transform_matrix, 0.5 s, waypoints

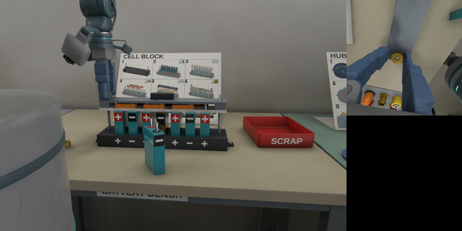R 468 -166 950, 0 0 -100, -98 22 0, 37. Base. Camera -311 -275 1079, 96 -11 -25, -12 -99 -1
matrix: -0.216 -0.976 -0.001 0.468 -0.976 0.216 -0.003 -0.166 0.003 0.000 -1.000 0.950; gripper: 0.037
base: 0.000 0.000 0.000

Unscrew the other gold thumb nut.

matrix: -0.984 -0.176 0.000 0.480 -0.176 0.984 0.003 -0.154 0.000 0.003 -1.000 0.950
